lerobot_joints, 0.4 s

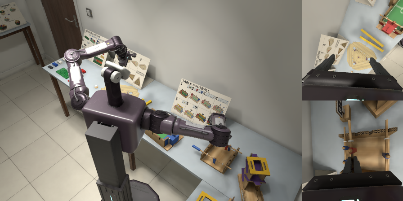R joints 67 91 -96 99 -52 -27 24, 382 -576 122, 17 -36 -91, -92 28 -29, 6. L joints 122 37 -109 87 -74 7 -128, 629 197 431, 42 -2 -91, -90 -5 -42, 110. Torso joints 797. Base. Camera -709 -481 1446, 69 26 -68, 33 -94 -2
{"right_j1.pos": 66.7, "right_j2.pos": 90.8, "right_j3.pos": -96.2, "right_j4.pos": 98.8, "right_j5.pos": -52.2, "right_j6.pos": -26.6, "right_j7.pos": 24.2, "right_grip.pos": 6, "left_j1.pos": 122.1, "left_j2.pos": 37.0, "left_j3.pos": -109.4, "left_j4.pos": 86.7, "left_j5.pos": -74.2, "left_j6.pos": 6.9, "left_j7.pos": -127.6, "left_grip.pos": 100, "t1.pos": 797.2, "forward.pos": 0.0, "left.pos": 0.0, "turn_left.pos": 0.0}

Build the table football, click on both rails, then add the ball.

{"right_j1.pos": 67.9, "right_j2.pos": 89.5, "right_j3.pos": -91.7, "right_j4.pos": 109.3, "right_j5.pos": -56.7, "right_j6.pos": -29.5, "right_j7.pos": 18.4, "right_grip.pos": 0, "left_j1.pos": 122.0, "left_j2.pos": 36.8, "left_j3.pos": -109.4, "left_j4.pos": 86.5, "left_j5.pos": -74.2, "left_j6.pos": 7.0, "left_j7.pos": -127.7, "left_grip.pos": 100, "t1.pos": 797.1, "forward.pos": -0.1, "left.pos": -0.1, "turn_left.pos": 0.0}
